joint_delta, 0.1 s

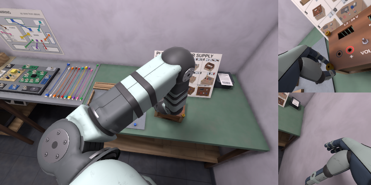R joints 166 -1 -85 100 -79 -37 -11, 332 -454 549, 0 0 -100, 100 0 0, 81, tips 13 -10 103, 18 89 104, 3 90 105, -11 90 102. L joints 111 -9 7 106 38 9 69, 472 254 93, -1 1 -100, -54 -84 -1, 11, tips 14 -22 104, 13 -53 105, 6 -37 59, -8 -35 52. Torso joints 837. Base. Head 43 52. Camera 109 50 763, 45 42 -79, 69 -73 0

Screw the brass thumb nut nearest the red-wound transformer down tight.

L500500500500500500500489t499485497i502515497m500500500r500500500 B500500500
